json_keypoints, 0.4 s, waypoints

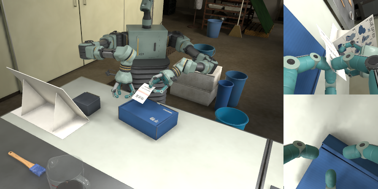R 573 -230 130, 13 -16 -98, -62 76 -20, 41, tips 0 -28 132, 25 14 133, -25 14 133. L 613 -81 196, 28 -87 -40, 27 -32 91, 0, tips 0 10 132, 6 -3 133, -7 -4 133. Base. Camera 1729 -330 803, -86 16 -49, 16 99 4
{"right": {"points": [557.6, -211.4, 247.7, 592.2, -253.5, 136.4, 554.0, -207.2, 123.9], "thumb": [0.0, -28.4, 132.2], "index": [25.1, 14.4, 132.6], "middle": [-24.7, 14.5, 132.8]}, "left": {"points": [578.4, 24.1, 243.5, 615.3, -83.9, 205.1, 609.8, -77.4, 186.8], "thumb": [0.0, 9.6, 132.3], "index": [5.9, -2.9, 132.7], "middle": [-6.9, -4.3, 132.7]}, "base": [0.0, 0.0, 0.000]}

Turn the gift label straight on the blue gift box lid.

{"right": {"points": [557.5, -211.3, 247.6, 592.0, -253.3, 136.4, 553.9, -207.1, 123.9], "thumb": [0.0, -28.5, 132.3], "index": [24.7, 14.7, 132.7], "middle": [-24.9, 14.7, 132.9]}, "left": {"points": [578.7, 22.2, 206.1, 616.3, -85.4, 167.4, 610.8, -79.0, 149.3], "thumb": [0.0, 4.6, 130.3], "index": [-5.1, 2.1, 122.7], "middle": [2.1, 1.3, 125.0]}}
